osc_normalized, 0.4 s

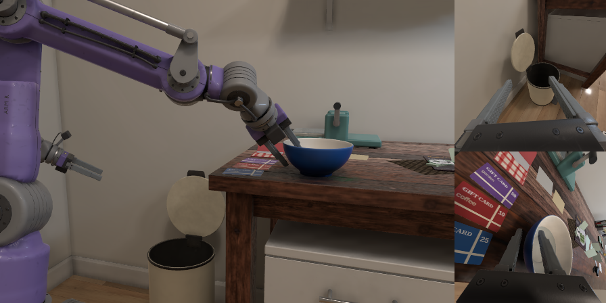R 301 -614 796, 68 -34 -65, 21 -76 61, 34. L 532 89 639, 50 -72 -49, -82 -57 0, 80. Camera -520 -724 956, 94 30 -18, 31 -95 0

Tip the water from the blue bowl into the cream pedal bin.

[0.000, 0.000, 0.000, 0.006, 0.002, 0.000, 1.00, 0.000, 0.000, 0.000, 0.000, 0.000, 0.000, -1.00]
